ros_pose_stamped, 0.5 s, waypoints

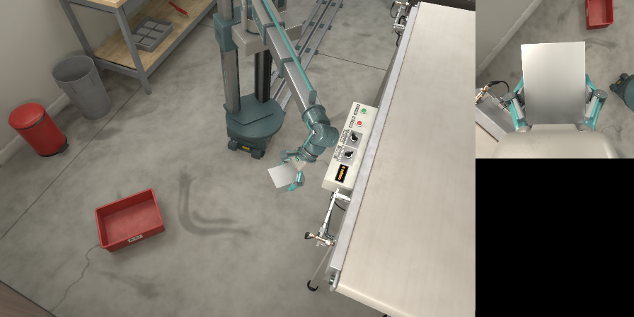R 960 -362 1006, -6 -51 -86, -99 11 0, 83. Base. Camera 1448 -735 2002, -53 21 -82, 43 90 -4
pose: {position: {x: 0.9601, y: -0.3625, z: 1.0059}, orientation: {x: 0.645, y: -0.717, z: 0.177, w: 0.198}}
gripper: {position: 0.0825}
base: {forward: 0.0000, left: 0.0000, turn_left: 0.000}

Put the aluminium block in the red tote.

pose: {position: {x: 0.8466, y: -0.4859, z: 0.9659}, orientation: {x: 0.652, y: -0.710, z: 0.179, w: 0.196}}
gripper: {position: 0.0658}
base: {forward: 0.0002, left: -0.0002, turn_left: 0.000}
